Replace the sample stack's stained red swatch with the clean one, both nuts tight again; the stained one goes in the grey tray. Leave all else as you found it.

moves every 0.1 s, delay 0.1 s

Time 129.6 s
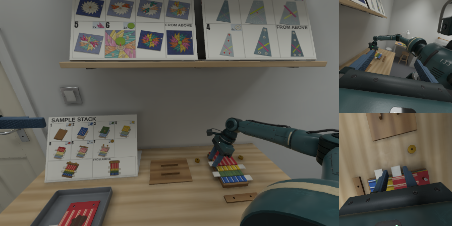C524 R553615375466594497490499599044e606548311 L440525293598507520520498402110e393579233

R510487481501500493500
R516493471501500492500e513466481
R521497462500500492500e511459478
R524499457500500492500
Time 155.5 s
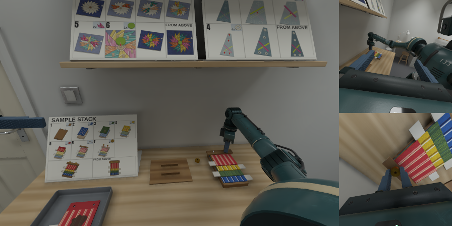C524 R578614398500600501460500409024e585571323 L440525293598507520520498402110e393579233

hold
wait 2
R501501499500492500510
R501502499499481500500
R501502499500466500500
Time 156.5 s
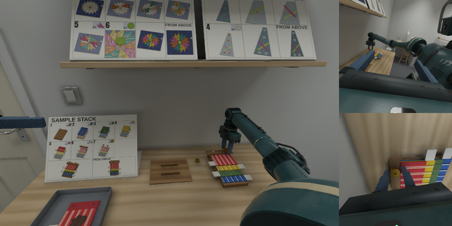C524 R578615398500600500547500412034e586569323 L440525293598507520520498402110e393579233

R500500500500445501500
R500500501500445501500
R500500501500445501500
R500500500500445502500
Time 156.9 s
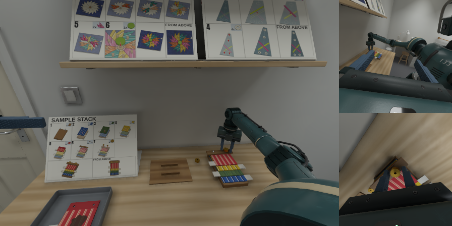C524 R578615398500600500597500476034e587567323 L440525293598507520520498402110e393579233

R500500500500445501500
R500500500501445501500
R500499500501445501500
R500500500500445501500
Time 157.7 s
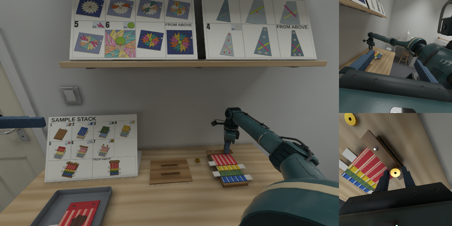C523 R576618399500600500524500597034e588567324 L438529295598507519519498402110e390582236

R500500500500445501500
R499500500500445501500
R500500500501449501500
R500500500501468501500
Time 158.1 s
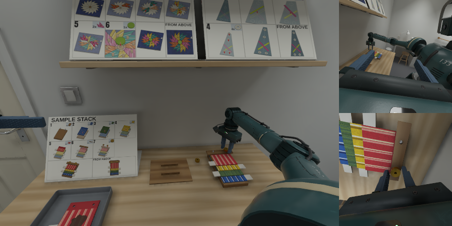C523 R576618399500600500445500583034e588567324 L438529295598507519519498402110e390582236

R501500500500489500500
hold
R500500500500500500486
hold
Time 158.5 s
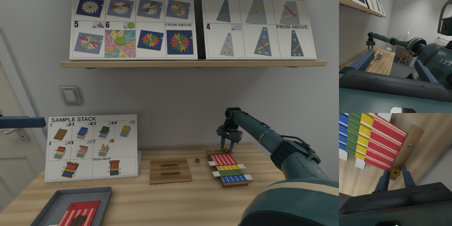C523 R576618399500600500430500571032e588566324 L438529295598507519519498402110e390582236

R500500500
hold
R500500500500504500500
R500500500500524499494
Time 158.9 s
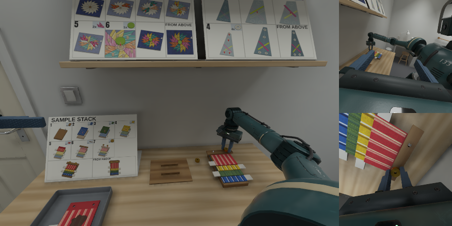C523 R576618399500600500431500572025e588566324 L438529295598507519519498402110e390582236

R500500500500544499500
R500500500499553499500
R500500500499555499500
R500500500499556499500
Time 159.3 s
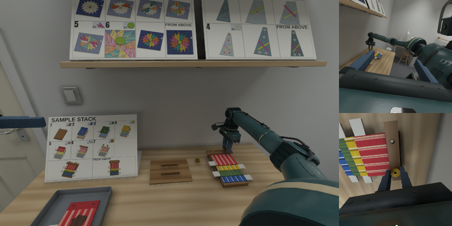C522 R576618399500600500499500600024e588568324 L438529295598507519519498402110e390582236

R500500500499555499500
R500501500499555499500
R500501500499555499500e499500500
R500501500499555499500
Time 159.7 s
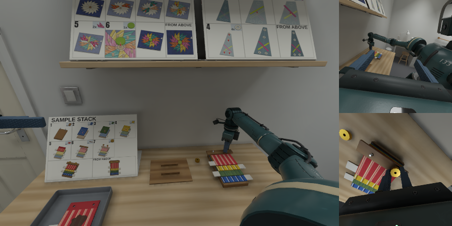C522 R576618399500600500574500567024e587569324 L438529295598507519519498402110e390582236

R500501500500555499500
R500501500500556499500
R500501500499555499500
R500501500499555499500
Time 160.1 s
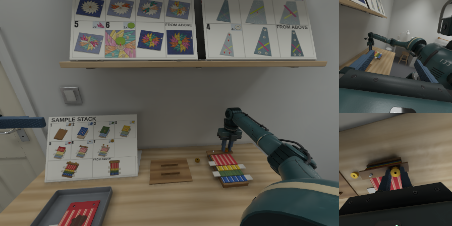C522 R576618399500600500599500490024e586570324 L438529295598507519519498402110e390582236

R500501500500554499500
R500501500500555498500
R500501500499555498500
R500501500499555499500
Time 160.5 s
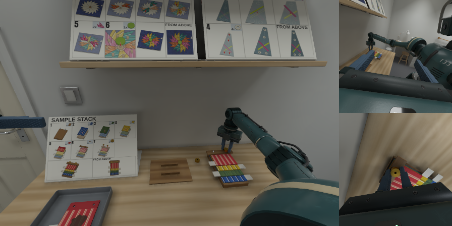C522 R576618399500600500559500419024e585572324 L438529295598507519519498402110e390582236

R500501500499555499500
R500501499499555498500
R500502499499552498500
R500502499499540499500
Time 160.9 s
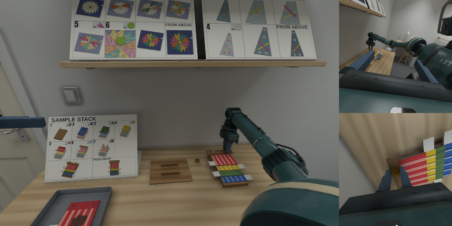C522 R576618399500600501482501402024e583575324 L438529295598507519519498402110e390582236

R500502499499525500500
R500502499499512500500
hold
hold
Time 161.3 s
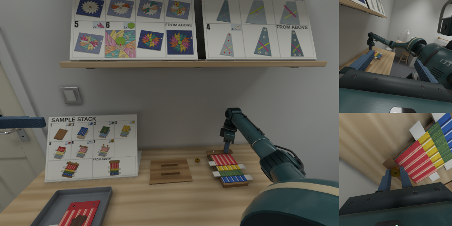C522 R576618399500600501459501409024e582576324 L438529295598507519519498402110e390582236

R500500500500500500500
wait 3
R500501499499491500510
R500501499499481500500
R500501500500466501500
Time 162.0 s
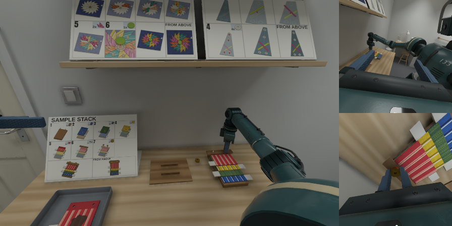C522 R576619399500600500467500405033e583575324 L438529295598507519519498402110e390582236

R500500500501452501500
R500499500501446501500
R500500500500445501500
R500500501500445501500
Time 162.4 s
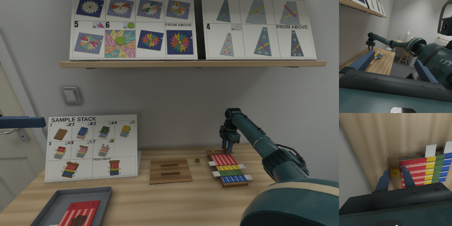C523 R576619399500600500538500407034e584573324 L438529295598507519519498402110e390582236

R500500501500446501500
R500499500500445501500
R500499500500445501500
R500500500501445501500
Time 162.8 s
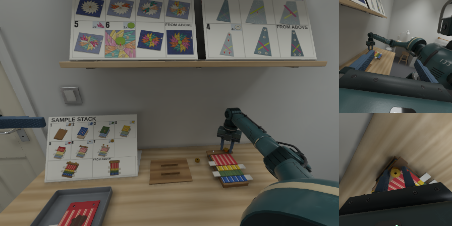C523 R576619399500600500590500456034e585572324 L438529295598507519519498402110e390582236

R500500500500445502500
R500500500500445501500
R500500500501446501500
R500500500500445501500
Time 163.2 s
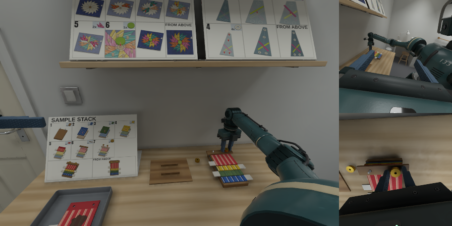C522 R576619399500600500593500537034e586570324 L438529295598507519519498402110e390582236

R500500500500445501500
R500500500500445501500e504492499
R500500500500445501500
R501499500501445501500
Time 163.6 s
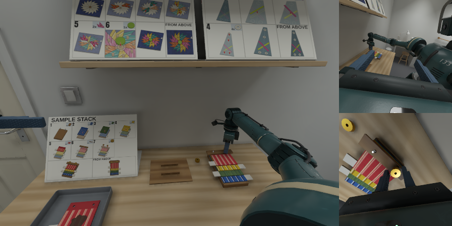C523 R576619399500600500525500597034e587567324 L438529295598507519519498402110e390582236

R500500500501445501500
R500500500500445501500
R500500501500448501500
R500500500500468501500
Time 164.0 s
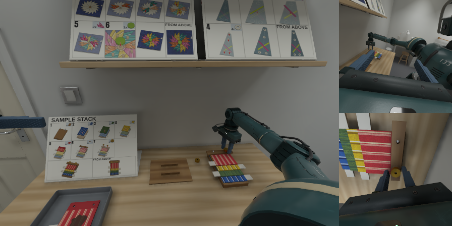C522 R576619399500600500445500583034e588566324 L438529295598507519519498402110e390582236

R500500500500490500500
hold
R500500500500500500486
hold
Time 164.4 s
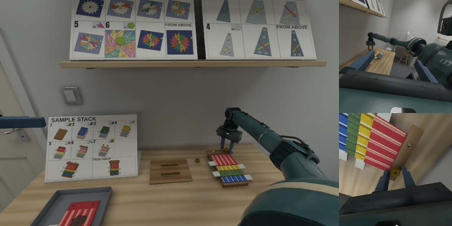C522 R576619399500600500430500572034e588566324 L438529295598507519519498402110e390582236

R500500500
hold
R500500500500504500500
R500500500500523499494
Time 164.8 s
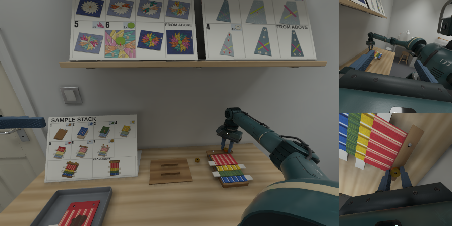C523 R576619399500600500431500572025e588566324 L438529295598507519519498402110e390582236

R500500500500544499500
R500500500500553499500
R500500500500554499500
R500500500499555499500
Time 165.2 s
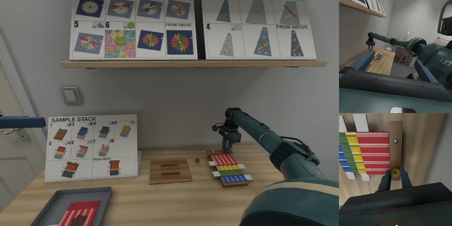C522 R576619399500600500478500598025e588567324 L438529295598507519519498402110e390582236

R500500500499555499500
R500501500499555499500
R500501500499555499500
R500501500499555499500
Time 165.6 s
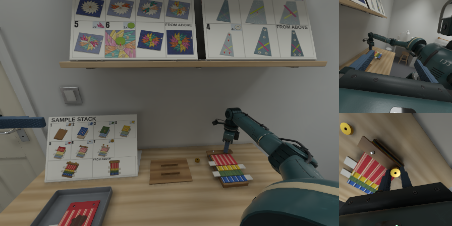C522 R576619399500600500566500575025e587569324 L438529295598507519519498402110e390582236

R500501500500555499500
R500501500500555499500
R500501500499555499500e499500500
R500501500499555499500
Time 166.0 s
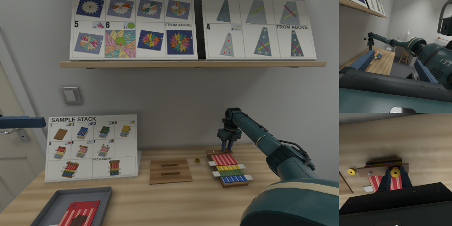C522 R576619399500600500599500511025e586571324 L438529295598507519519498402110e390582236

R500501500500555499500
R500501500500554499500
R500501500499555499500
R500501499499555498500
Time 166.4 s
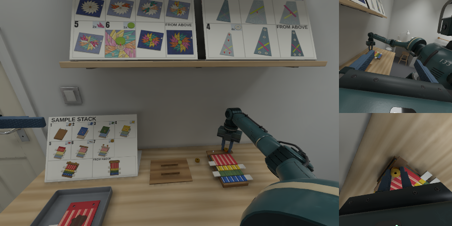C522 R576619399499600500568501427025e585572324 L438529295598507519519498402110e390582236

R500501499499555498500
R500501499499555499500
R500502499499553499500
R500502499499539499500
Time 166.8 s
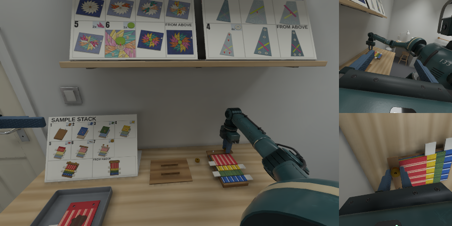C523 R576618399500600501491501400025e583575324 L438529295598507519519498402110e390582236

R500502499499524499500
R500502499499512500500
hold
hold
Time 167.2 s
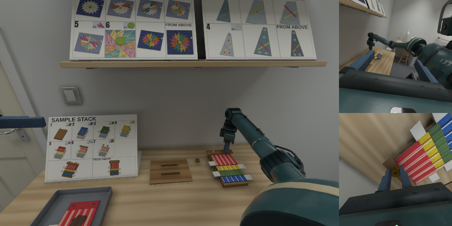C522 R576618399500600501460501409025e583576324 L438529295598507519519498402110e390582236

R500500500500500500500
hold
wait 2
R500501499499491500510
R500501499499481500500
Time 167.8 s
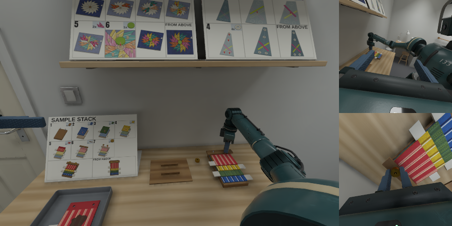C523 R576618399500600501460501408025e582575324 L438529295598507519519498402110e390582236

R500501500500466501500
R500500500501452501500
R500499500501446501500
R500500500500445501500
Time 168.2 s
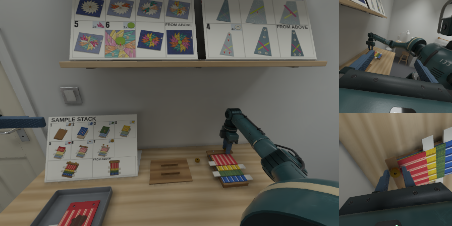C523 R576619399500600500517500401035e584574324 L438529295598507519519498402110e390582236

R500500501500445501500
R499500501500445501500
R500499500500446501500
R500499500500445501500
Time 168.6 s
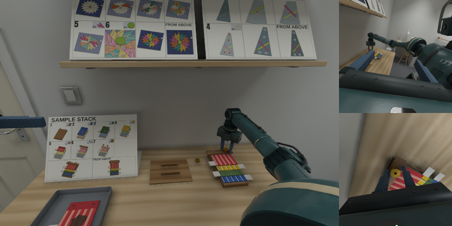C523 R576619399500600500585500447035e585572324 L438529295598507519519498402110e390582236

R500500500500445501500
R500500500500445501500
R500500500500445501500
R500500500500445502500
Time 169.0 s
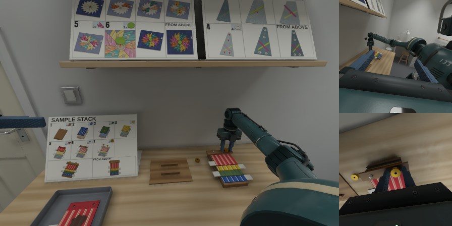C523 R576619399500600500596500527035e586570324 L438529295598507519519498402110e390582236

R501500500500445501500
R500500500501445501500
R500500500501446501500e505493500
R500500500500446501500
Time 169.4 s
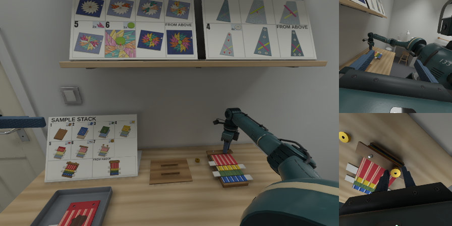C523 R576619399500600500544500590035e587568324 L438529295598507519519498402110e390582236

R500499501500445501500
R500500500500445501500
R500500500500445501500
R500500500500449501500
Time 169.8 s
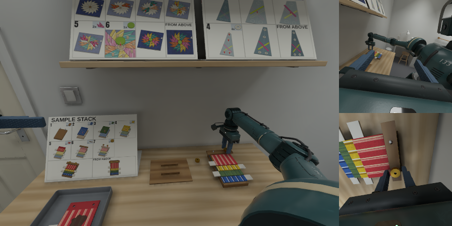C523 R576619399500600500463500593035e588567324 L438529295598507519519498402110e390582236

R500500500501469501500
R500500500501489500500
hold
R500500500500500500485
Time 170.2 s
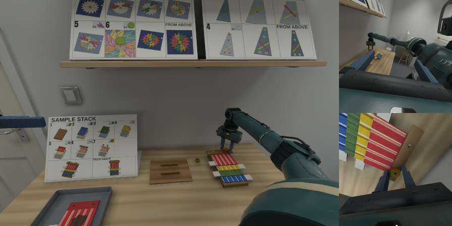C523 R576619399500600500430500572035e588567324 L438529295598507519519498402110e390582236

R500500500
hold
hold
R500500500500504500500
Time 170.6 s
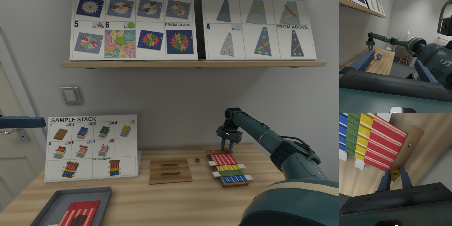C523 R576619399500600500430500572025e588567324 L438529295598507519519498402110e390582236

R500500500500524500494
R500500500499544499500
R500500500499553499500
R500500500500555499500
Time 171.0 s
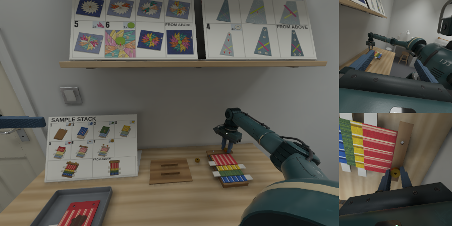C523 R576619399500600500469500595025e588568324 L438529295598507519519498402110e390582236

R500500500499555499500
R500500500499554499500
R500500500499555499500
R500500500499555499500
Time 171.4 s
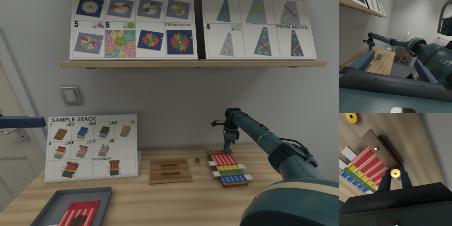C522 R576619399500600500549500587025e587569324 L438529295598507519519498402110e390582236

R500500499499555499500
R500500499499556499500e499501500
R500500499499555499500
R500500499500555499500
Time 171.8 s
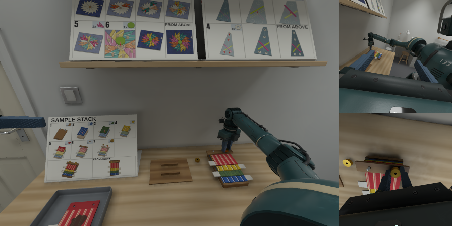C523 R576619399500600500595500531025e586570324 L438529295598507519519498402110e390582235

R500501499500555499500
R500501499499554499500
R500501499499555499500
R499501499499555498500
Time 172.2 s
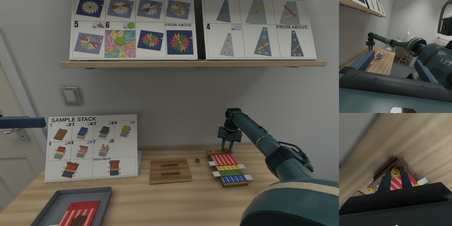C523 R576619399499600501581501442025e585573324 L438529295598507519519498402110e390582236

R499501499499555498500
R499501499499555499500
R499501499499554499500e497503501
R499501499499552499500
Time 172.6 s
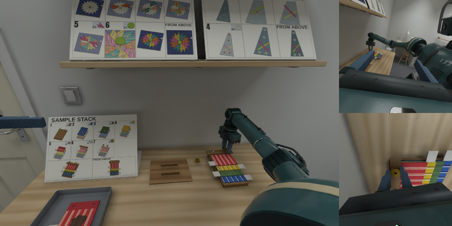C523 R576619399500600501511501401025e584575324 L438529295598507519519498402110e390582236

R499501499499540500500
R499501499499525500500
R499501499499511500500
R499501499499503500500
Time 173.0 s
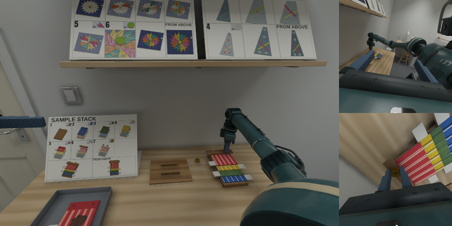C523 R576619399500600501462501407025e583576324 L438529295598507519519498402110e390582236

hold
hold
R499501499499492500510
R499501499499482501509
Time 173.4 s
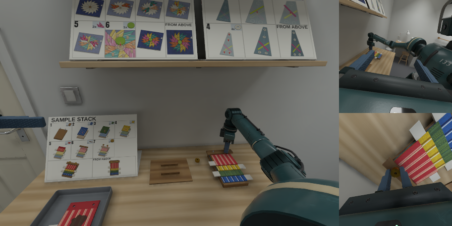C523 R576619399500600501460501408025e583576324 L438529295598507519519498402110e390582236

R500500500500466501500
R501499500500452501500
R500499500500445501500
R500499500500445501500
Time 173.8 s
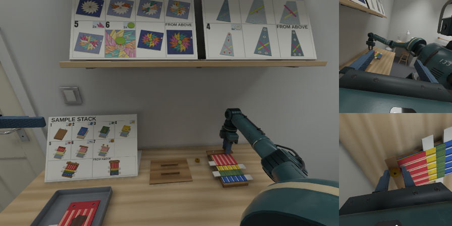C523 R576619398500600500517500401034e584574324 L438529295598507519519498402110e390582236

R500499500501445501500
R500500500500445502500
R500500500500445501500
R500500501501445501500
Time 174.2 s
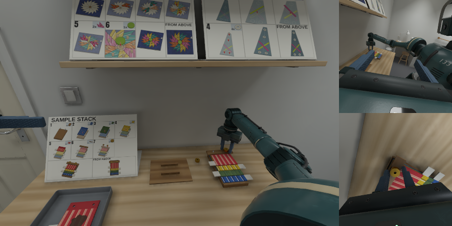C522 R576619398500600500579500438034e585572324 L438529295598507519519498402110e390582236

R500500500500445501500
R500500500500445501500
R500500500500445501500
R500499500500446501500e504492500
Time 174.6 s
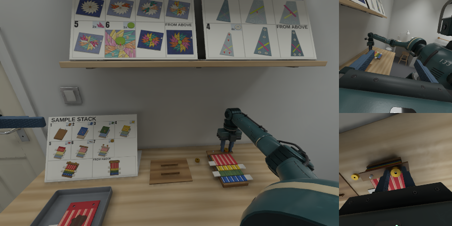C522 R576619399500600500598500517034e586571324 L438529295598507519519498402110e390582236

R500499501500445501500
R501500500500445501500
R500501500501445501500
R500500500501445501500
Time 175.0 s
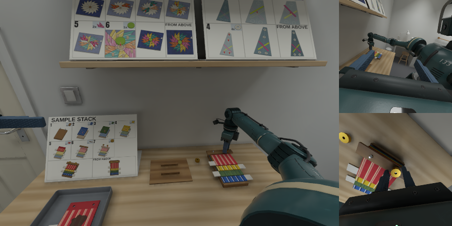C522 R576619399500600500553500585034e587568324 L438529295598507519519498402110e390582236

R500500500500445501500
R500500500500445501500
R500500500500445501500
R500499500500449501500
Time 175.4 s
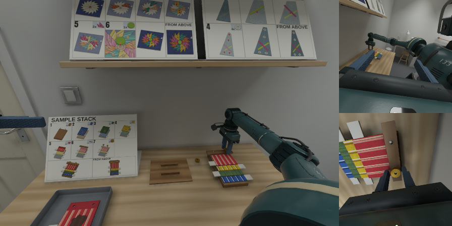C522 R576619399500600500473500596034e588567324 L438529295598507519519498402110e390582236

R500500500500468501500
R500500500500489500500
hold
R500500501500500500486
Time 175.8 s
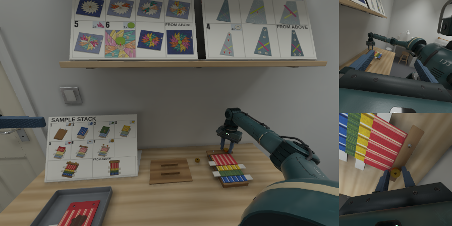C523 R576619398500600500430500572034e588567324 L438529295598507519519498402110e390582236

hold
R500500500
hold
R500500500500504500500
